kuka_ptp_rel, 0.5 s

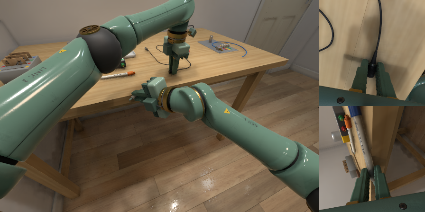R joints 97 -1 -74 89 -127 41 -97, 563 261 9, 15 93 -35, -2 -35 -94, 11. L joints 127 13 -90 33 131 -121 26, 775 223 15, 5 6 -100, -59 -80 -8, 15. Torso joints 48. Camera 296 38 275, 65 34 -68, 46 -89 0

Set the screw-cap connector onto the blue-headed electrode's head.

R: PTP_REL {A1 -0.06, A2 0.13, A3 -0.01, A4 0.09, A5 0.03, A6 -0.02, A7 -0.05}
R: GRIP(0.0)
L: PTP_REL {A1 0.36, A2 0.83, A3 -0.19, A4 1.40, A5 0.72, A6 -0.61, A7 2.44}
L: GRIP(0.0)
